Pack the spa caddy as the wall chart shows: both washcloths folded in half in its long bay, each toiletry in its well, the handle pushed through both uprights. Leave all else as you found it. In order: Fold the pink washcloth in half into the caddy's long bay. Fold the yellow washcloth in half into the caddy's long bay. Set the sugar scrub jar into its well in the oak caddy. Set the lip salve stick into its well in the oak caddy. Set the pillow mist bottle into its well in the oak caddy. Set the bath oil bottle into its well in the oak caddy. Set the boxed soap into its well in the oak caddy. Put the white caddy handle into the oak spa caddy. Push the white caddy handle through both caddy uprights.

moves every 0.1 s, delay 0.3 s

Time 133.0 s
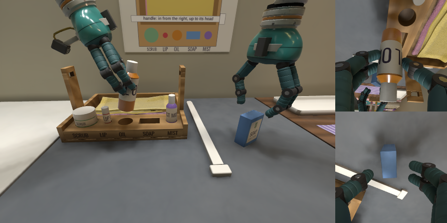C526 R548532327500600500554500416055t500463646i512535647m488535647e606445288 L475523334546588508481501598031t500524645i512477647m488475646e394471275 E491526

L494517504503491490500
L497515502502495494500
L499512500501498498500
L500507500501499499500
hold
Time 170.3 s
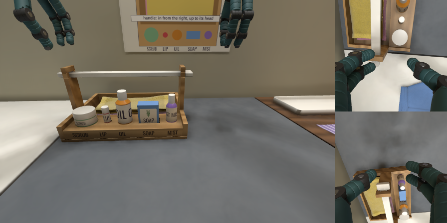C526 R534500348499600500498500400046t500468645i512530646m488531647e587433295 L438501342512599510504509401050t500534645i512467647m488467647e392455273 E491526

hold
hold
hold
hold
hold
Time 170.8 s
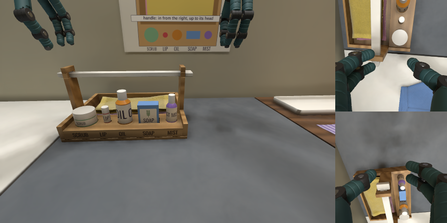C526 R534500348499600500498500400046t500468645i512530646m488531647e587433295 L438501342512599510504509401050t500534645i512467647m488467647e392455273 E491526

done
